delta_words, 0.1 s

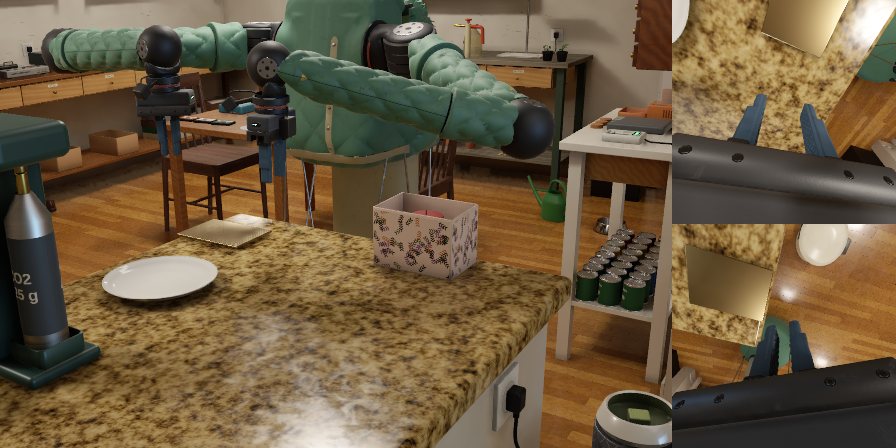R -354 355 1585, 1 100 -1, -100 1 9, 14. L -132 381 1464, -2 100 1, 43 0 90, 40. Camera 533, -1 32 95, 100 3 0

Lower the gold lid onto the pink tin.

R right 10 down 59 away 5 ccw 10 close 14 L left 27 down 38 away 11 cw 8
